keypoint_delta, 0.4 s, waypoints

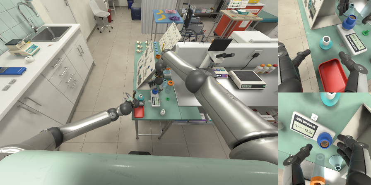R 141 662 529, -1 100 0, -54 0 84, 69, tips 0 -44 145, 23 43 147, 0 43 147, -23 43 147. L -13 683 426, 29 67 68, 92 0 -39, 79, tips 0 49 145, 23 -102 129, 0 -47 147, -23 -102 129. Base. Camera 761, 0 81 59, 100 0 0

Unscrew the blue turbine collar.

R500511499477500486524500517t500500500i500500500m500500500r500500500 L495489489505500498496499501t500501500i500501501m500500500r500501501 B500500500
